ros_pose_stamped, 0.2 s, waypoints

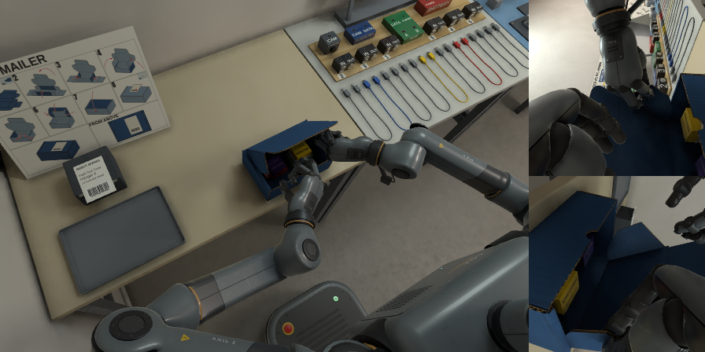R 539 -127 985, 89 -13 -44, 17 98 6, 0, tips 16 35 123, 24 48 124, 6 53 121, -14 43 56. L 465 33 1027, 84 -3 -54, -22 89 -39, 39, tips 17 -19 123, 26 -74 125, 6 -75 125, -13 -40 66. Base. Camera 213 315 1791, 34 -26 -90, -49 -87 7
right_pose: {position: {x: 0.5387, y: -0.1266, z: 0.9847}, orientation: {x: 0.089, y: 0.843, z: -0.019, w: 0.530}}
right_gripper: {position: 0.0000}
right_thumb: {thumb_x: 0.0162, thumb_y: 0.0351, thumb_z: 0.1226}
right_index: {index_x: 0.0236, index_y: 0.0484, index_z: 0.1242}
right_middle: {middle_x: 0.0056, middle_y: 0.0531, middle_z: 0.1208}
right_ring: {ring_x: -0.0136, ring_y: 0.0427, ring_z: 0.0561}
left_pose: {position: {x: 0.4650, y: 0.0325, z: 1.0272}, orientation: {x: -0.194, y: 0.856, z: -0.124, w: 0.464}}
left_gripper: {position: 0.0394}
left_thumb: {thumb_x: 0.0166, thumb_y: -0.0185, thumb_z: 0.1233}
left_index: {index_x: 0.0260, index_y: -0.0742, index_z: 0.1245}
left_middle: {middle_x: 0.0056, middle_y: -0.0747, middle_z: 0.1246}
left_ring: {ring_x: -0.0131, ring_y: -0.0400, ring_z: 0.0665}
base: {forward: 0.0000, left: 0.0000, turn_left: 0.000}

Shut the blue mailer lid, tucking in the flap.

right_pose: {position: {x: 0.5398, y: -0.1260, z: 0.9843}, orientation: {x: 0.089, y: 0.844, z: -0.020, w: 0.529}}
right_thumb: {thumb_x: 0.0180, thumb_y: 0.0508, thumb_z: 0.1177}
right_index: {index_x: 0.0226, index_y: 0.0379, index_z: 0.1194}
right_middle: {middle_x: 0.0056, middle_y: 0.0519, middle_z: 0.1206}
right_ring: {ring_x: -0.0134, ring_y: 0.0421, ring_z: 0.0565}
left_pose: {position: {x: 0.4538, y: 0.0331, z: 1.0472}, orientation: {x: -0.273, y: 0.851, z: -0.225, w: 0.389}}
left_gripper: {position: 0.0393}
left_thumb: {thumb_x: 0.0165, thumb_y: -0.0190, thumb_z: 0.1231}
left_index: {index_x: 0.0258, index_y: -0.0739, index_z: 0.1244}
left_ring: {ring_x: -0.0133, ring_y: -0.0407, ring_z: 0.0657}
